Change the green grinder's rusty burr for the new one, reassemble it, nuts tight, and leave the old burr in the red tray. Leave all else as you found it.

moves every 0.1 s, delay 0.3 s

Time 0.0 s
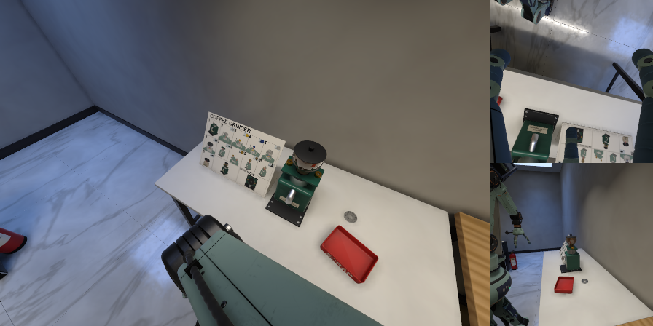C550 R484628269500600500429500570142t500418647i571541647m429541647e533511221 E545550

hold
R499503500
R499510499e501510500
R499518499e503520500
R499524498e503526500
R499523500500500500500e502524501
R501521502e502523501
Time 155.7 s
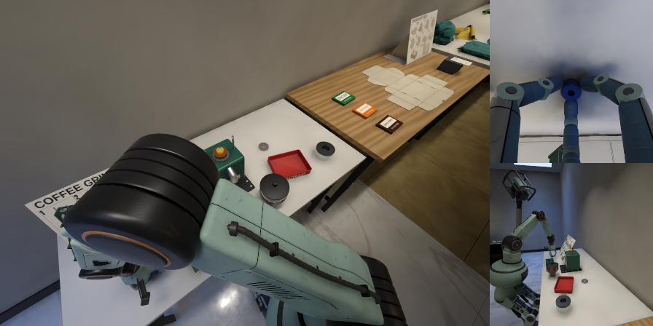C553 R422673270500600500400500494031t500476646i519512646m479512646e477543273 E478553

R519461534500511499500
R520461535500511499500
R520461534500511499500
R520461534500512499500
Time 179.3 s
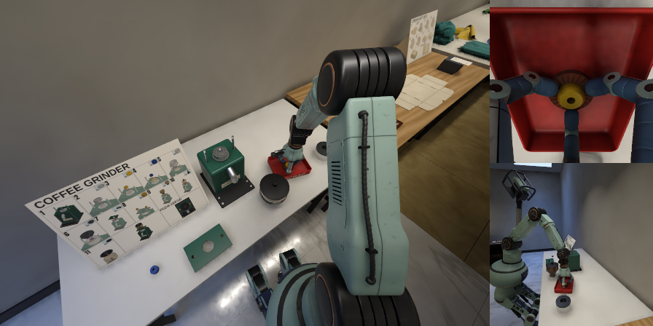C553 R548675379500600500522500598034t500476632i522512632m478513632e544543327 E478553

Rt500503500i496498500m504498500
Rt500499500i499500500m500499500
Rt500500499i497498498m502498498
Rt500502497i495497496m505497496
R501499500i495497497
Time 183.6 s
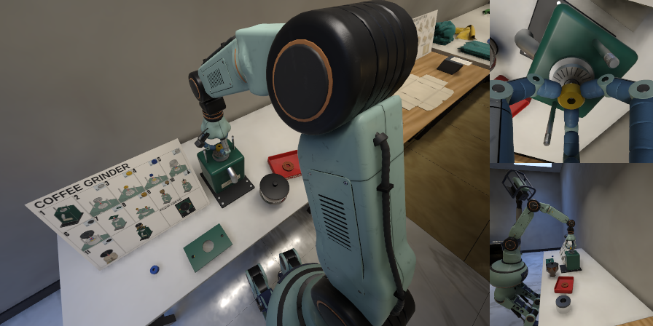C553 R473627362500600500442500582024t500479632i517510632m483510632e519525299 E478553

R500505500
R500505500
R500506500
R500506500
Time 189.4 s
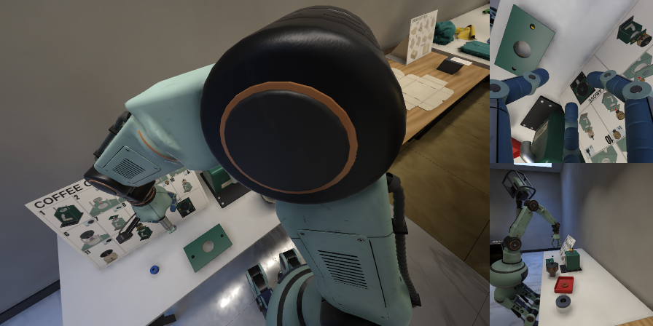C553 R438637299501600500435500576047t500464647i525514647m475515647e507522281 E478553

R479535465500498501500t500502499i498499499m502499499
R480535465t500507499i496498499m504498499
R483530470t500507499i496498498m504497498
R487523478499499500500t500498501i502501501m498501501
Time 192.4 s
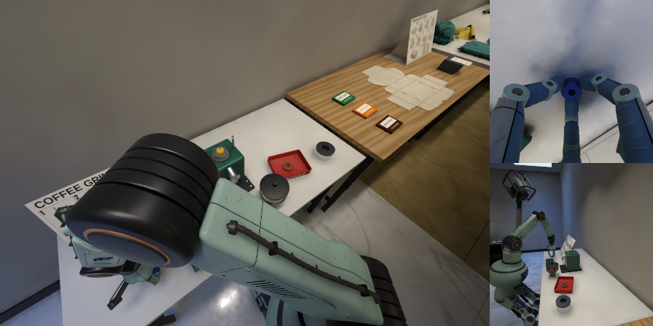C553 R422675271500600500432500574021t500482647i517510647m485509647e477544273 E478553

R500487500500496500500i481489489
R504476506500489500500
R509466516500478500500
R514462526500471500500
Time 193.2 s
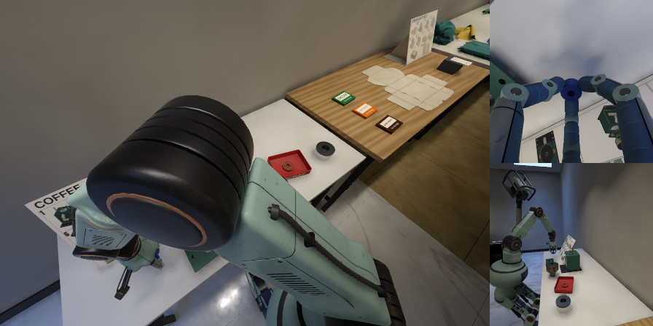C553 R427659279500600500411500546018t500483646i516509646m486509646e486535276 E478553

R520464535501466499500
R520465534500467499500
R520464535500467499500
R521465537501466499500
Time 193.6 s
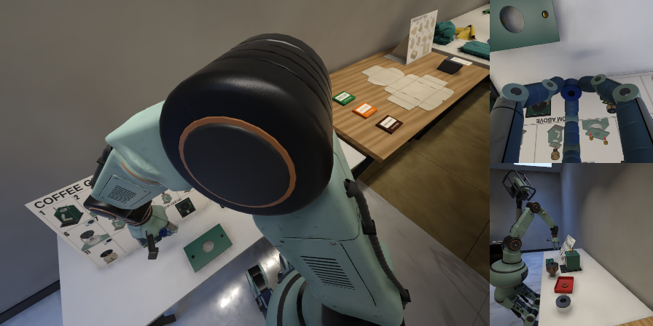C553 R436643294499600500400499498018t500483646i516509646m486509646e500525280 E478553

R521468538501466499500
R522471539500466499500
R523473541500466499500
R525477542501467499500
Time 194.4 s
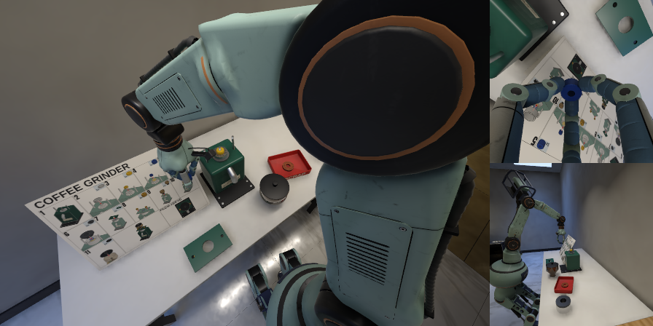C553 R455616328500600500448500415018t500483646i516509646m486509646e519517283 E478553

R526493546501466499500
R525501543501467499500
R521511537500468500500
R514519526500474500500i481490489m519487488
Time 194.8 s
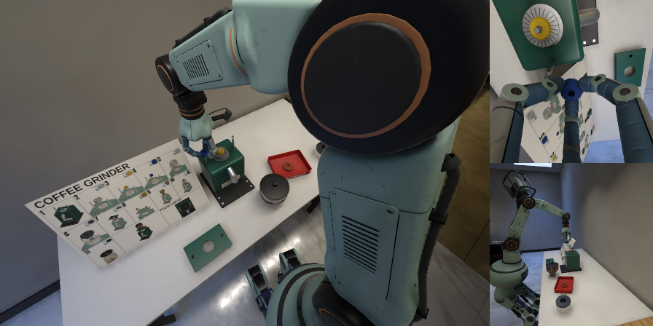C553 R466611348500600499496499400018t500483646i516509646m486509646e522518288 E478553

R507523512501484500500
R502518502501493500500
R500508499
hold
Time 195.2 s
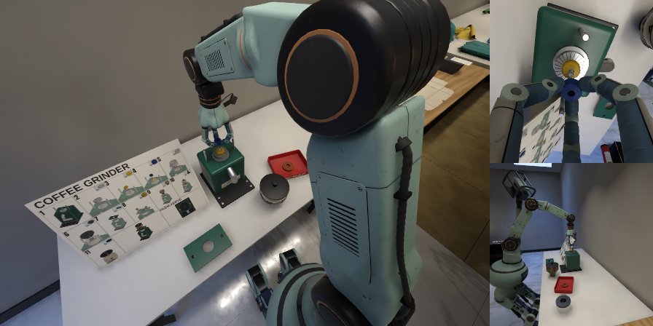C553 R473616362500600499537499407018t500483646i515509646m486509646e521522296 E478553

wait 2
R500501500
hold
R499503500
R499504500
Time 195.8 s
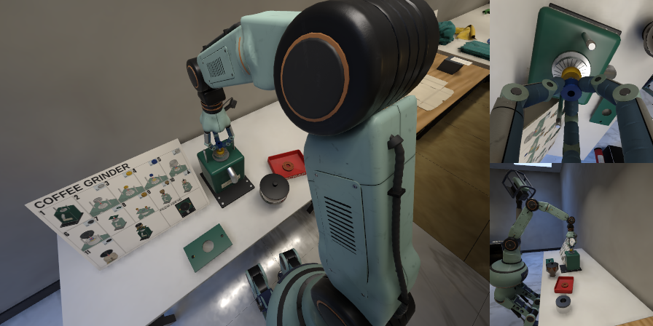C553 R474619362500600500540500408018t500483646i515509646m485508646e521523297 E478553

R500504500
R500504500
R500504500
R500504500
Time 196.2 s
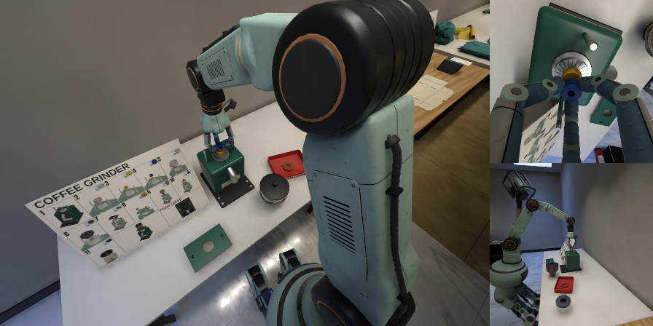C553 R473621362500600500540500408018t500483646i515509646m485508646e521523298 E478553

R500505500
R500504500
R500500500
hold
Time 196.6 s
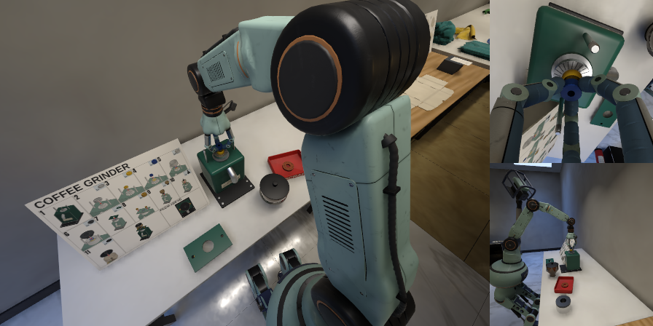C553 R473622362500600500540500408018t500483646i515509646m485508646e520524298 E478553

hold
Ri482488489
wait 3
R500500500500503500500
R500501500500507500500
R500501500500515500500
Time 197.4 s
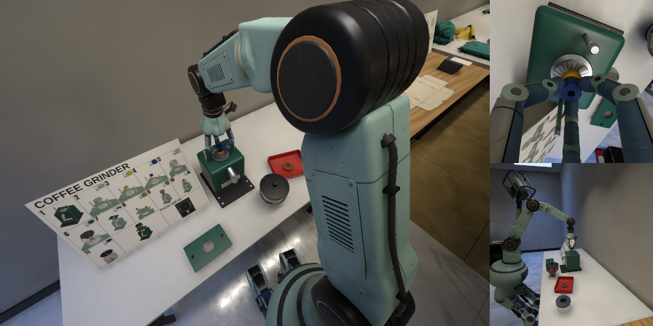C553 R473623362500600500540500408018t500483646i516509646m485508646e520524298 E478553

R500501500500525500500
R500501500500539500500
R500501500500551500500
R501501500500556500500i481490490
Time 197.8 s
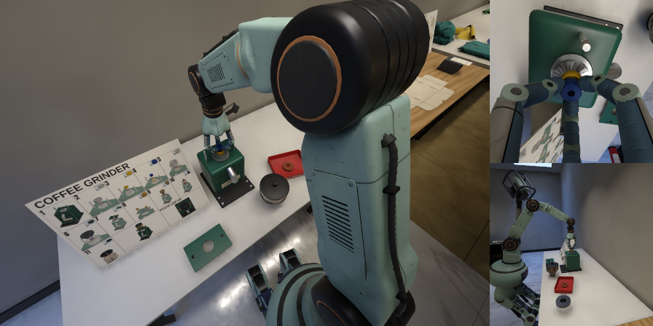C553 R473623362499600500524500403018t500483646i516508646m486509646e520524298 E478553

R501501500500558500500
R500501500500559500500
R500501500500557500500
R500501500500558500500
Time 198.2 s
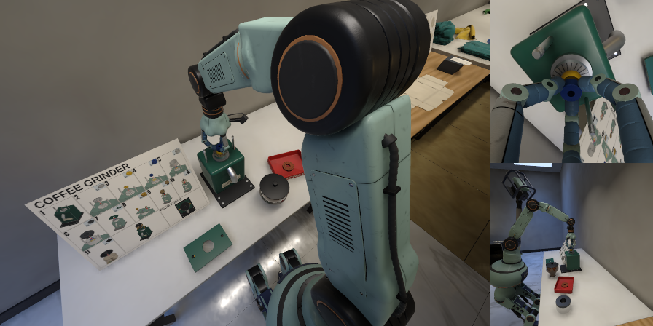C553 R473623362499600500451500413018t500483646i515509646m486509646e520524298 E478553

R500501500500558500500
R500501499500557500500
R500501499500558500500
R500501499500557501500
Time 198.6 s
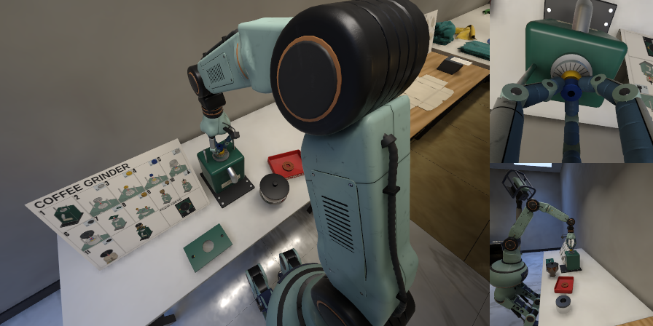C553 R473623362500600500402500480018t500483646i516509646m486509646e520524298 E478553

R500501499500557501500
R500501500500558500500
R500501500500558500500
R500501499500558500500
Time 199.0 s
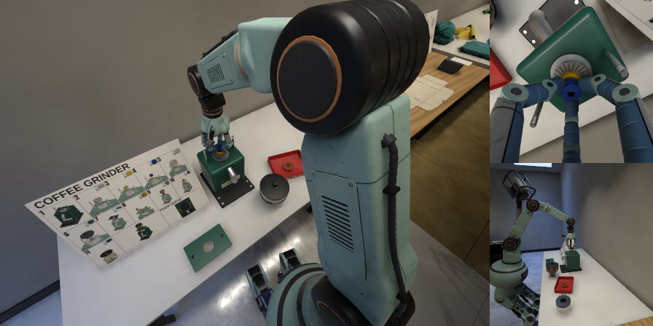C553 R473623362500600500422500562018t500483646i515509646m485509646e520524298 E478553

R500501499500557501500
R500501500500558501500
R500501500500557500500i481490489m518486487
R499501500500558500500
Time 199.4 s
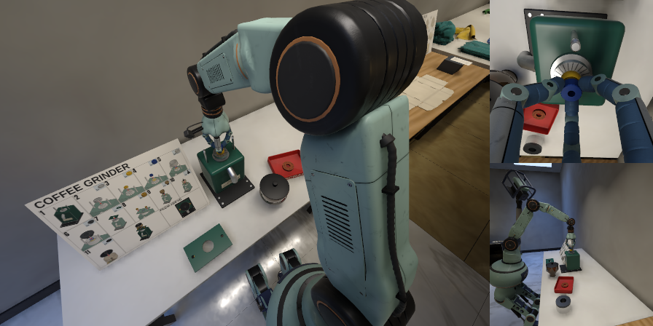C553 R473623362500600500497500600018t500483646i516509646m486509646e520524298 E478553

R499501500501557500500
R500501500501558500500
R500501500500557500500
R500501500500558501500
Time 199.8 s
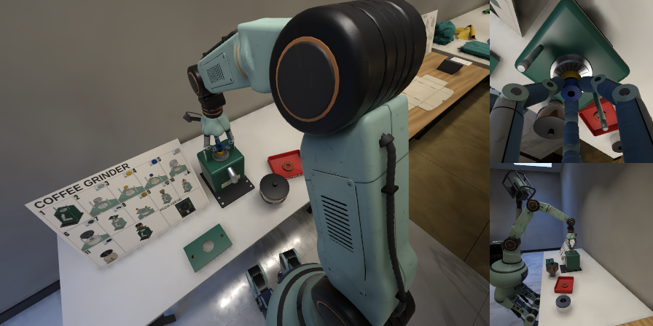C553 R473623362500600500574500568018t500483646i515509646m485509646e520524298 E478553

R500501500500558501500
R500501500500557500500
R500501500500554500500
R500501500500534500500
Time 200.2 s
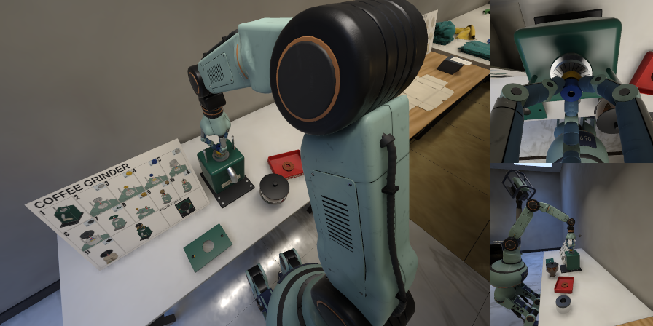C553 R473623362500600500599500488018t500483646i515509646m485508646e520524298 E478553

hold
hold
hold
R500500500t500508496i490494495m510493495
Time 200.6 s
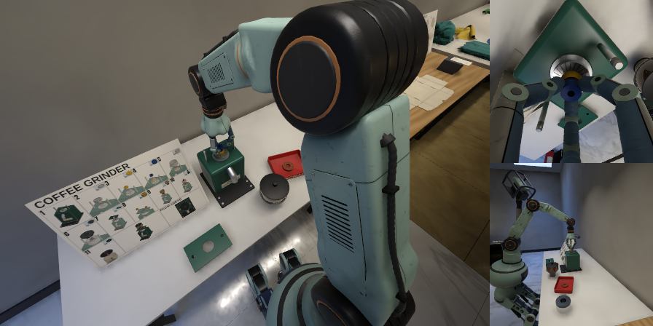C553 R473623362499600500574500432018t500483646i515509646m485508646e520524298 E478553

R500500500500498499500t500501500i499500500m501500500
R500499500500496500500t500498500i502501500m498501500
R500499500500491500500t500496500i503502500m497502500
R500499500500471500500i503502499
R499500500500451500500i502501500m498501500
R500500500500442500500t500499500m498501500
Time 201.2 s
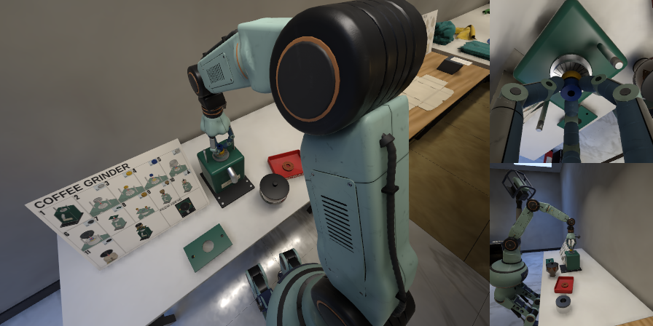C553 R473623362500600500575500434022t500481647i517510647m484509647e520524298 E478553

R500500500500441500500t500499500m498501500
R500500500500440500500t500499500i501500500
R500500500500441500500t500499500
R500500500500440499500
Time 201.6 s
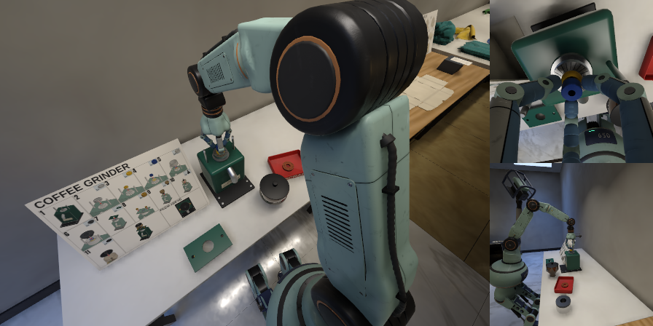C553 R473623362500600500599500489028t500478646i519511646m481511646e520524298 E478553

R500500500500440499500
R500500500499440500500
R500500500499439500500
R500500501500440500500
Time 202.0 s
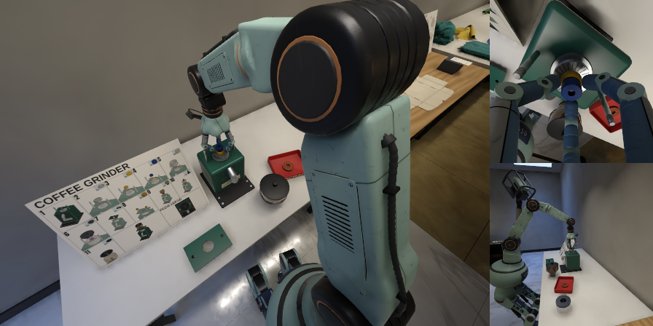C553 R473623362500600500570500571030t500477646i520511646m480511646e520524298 E478553

R500500500500441500500
R500500500500440500500
R500500500500440499500
R500500500500439499500
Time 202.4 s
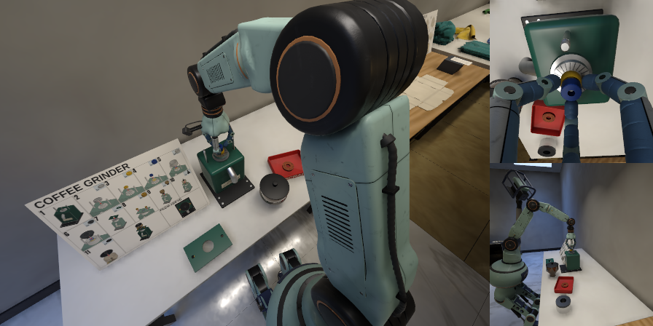C553 R473623362500600500489500599030t500477646i520511646m480511646e520524298 E478553

R500500500499440500500
R500500500499441500500
R500500500500441500500
R500500500500440499500
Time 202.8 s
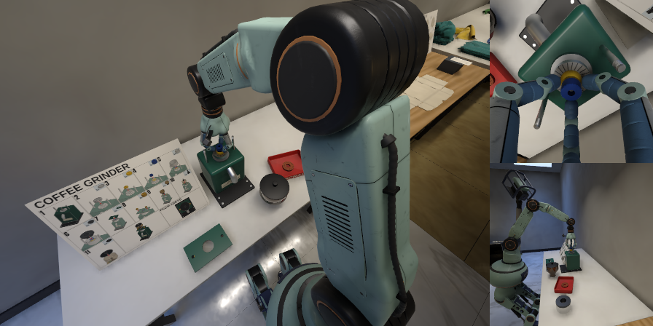C553 R473623362500600500414500552030t500477646i520511646m480511646e520524298 E478553

R500500500500440499500
R500500500500441500500
R500500500500440500500
R500500500500440500500
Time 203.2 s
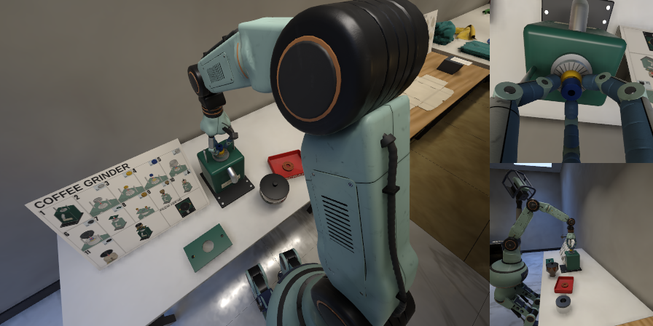C553 R473623362500600500406500466030t500477646i520511646m480511646e520524298 E478553

R500500500500440500500
R500500500500441500500
R500500500500444499500
R500500500500466499500
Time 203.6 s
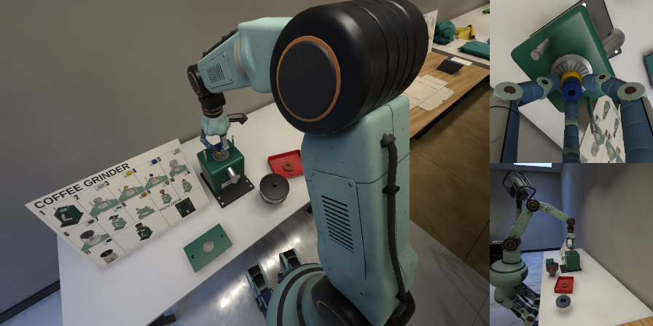C553 R473623362500600500468500405030t500477646i520511646m480511646e520524298 E478553

R500500500500487500500
hold
hold
R500500500500502500500t500505500i496498500m504498500
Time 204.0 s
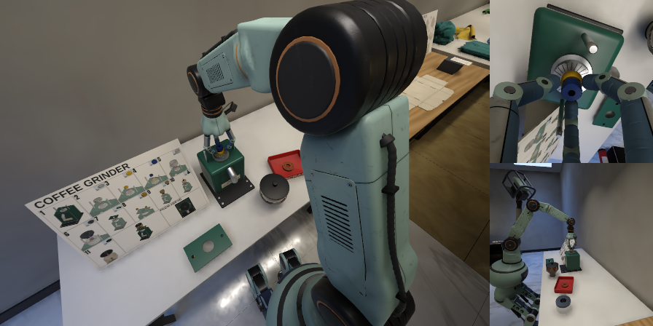C553 R473623362500600500540500408030t500477646i520511646m480511646e520524298 E478553

R500500500500503500500
R500500500500504500500m504498500
R500500500500509500500t500505500i496498500m504497500
R500500500500528500500t500499500i496498500m500499500
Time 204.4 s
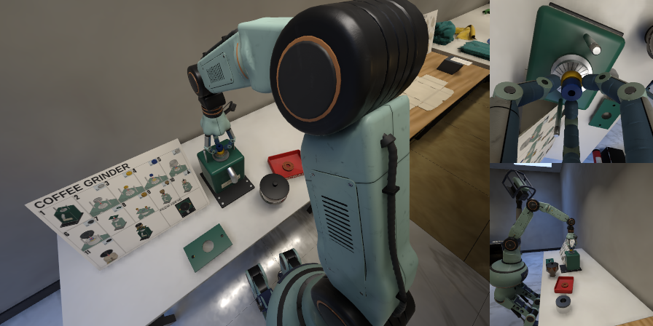C553 R473623362500600500541500409029t500478646i520511646m480511647e520524298 E478553

R500500499500548500500t500503499i497498499m504498498
R500501499500557500500t500509496i489495494m511493494
R500500500500560501500t500515492i482492489m518489489
R500500500500560501500t500516492i480492488m520488488
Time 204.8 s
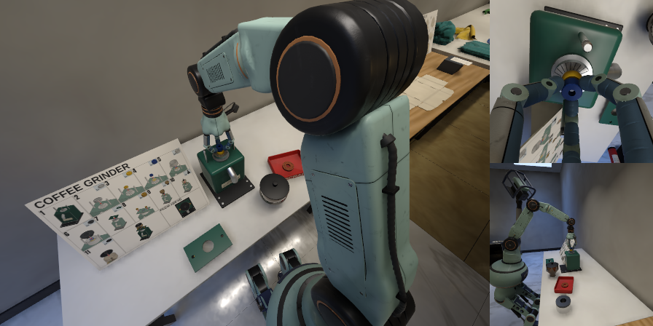C553 R473623362500600500521500402022t500481647i517509647m484510647e520524298 E478553

R500500500500560500500m519488488
R499499500500560500500
R499499500500559500500
R499499500500560500500
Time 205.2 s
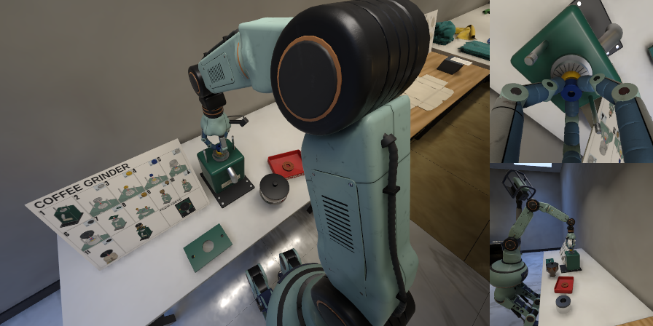C553 R474623362499600500439500421018t500483646i516507646m485509646e520524298 E478553

R500499500500559500500
R500499501501560500500
R500499501501559500500i480493489m518487488
R500499500500559501500
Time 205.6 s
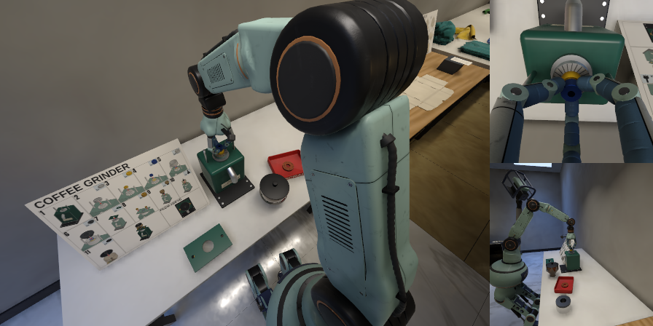C553 R473623362500600500400500498018t500483646i515507646m485509646e520524298 E478553

R500500501500559501500
R500499501500560500500
R500499500500560500500
R501500500501559500500i480494489
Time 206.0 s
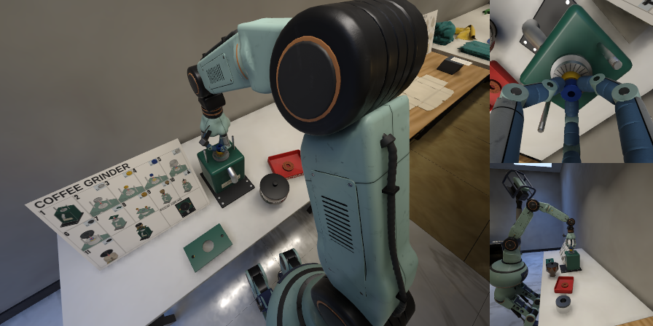C553 R473623362500600500436500577018t500483646i515507646m485509646e520524298 E478553

R501499500501560500500
R501499500500560501500
R501500500500560501500
R501499500500560500500
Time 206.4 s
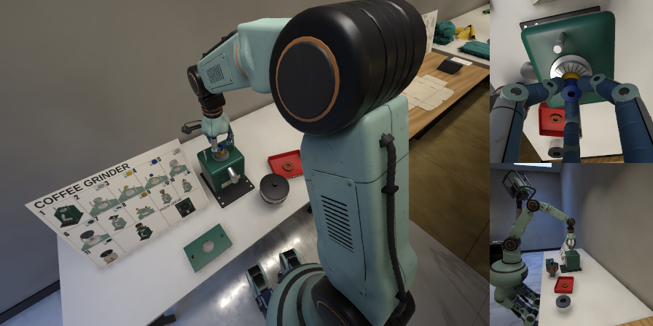C553 R473623362500600500520500598018t500483646i515507646m485509646e520524298 E478553

R501499500500560500500
R501500499500560500500
R501499499501560500500
R500499499501560500500
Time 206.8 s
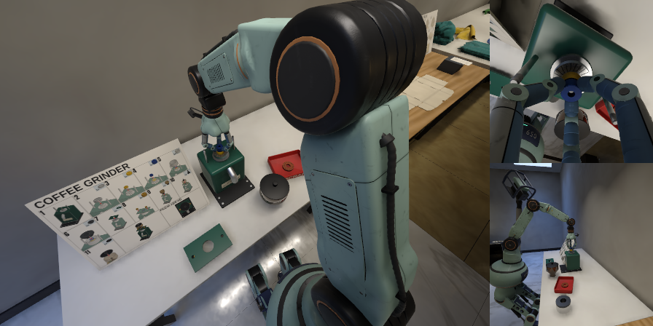C553 R473623362500600500589500545018t500483646i515508646m485509646e520524298 E478553

R500499499500556500500
R500499499500534500500
R500499499500513500500i479495489
Rt500512494i482496491m516489491
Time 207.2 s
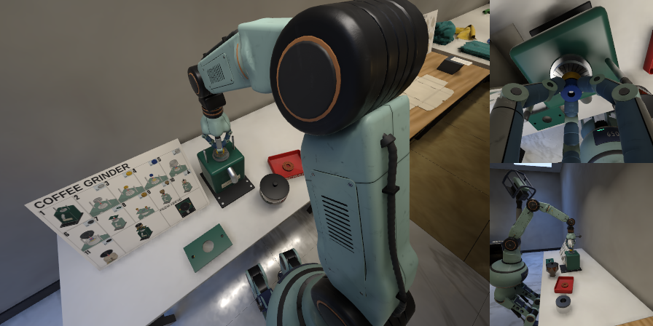C553 R473623362500600500591500458018t500483646i515508646m485509646e520524298 E478553

Rt500514493i480495489m518488489
Rt500511495i485495492m514490492
R500499499500499500500t500504499i495498498m505497498
R500499499500497500500t500499500i501500500m499501500
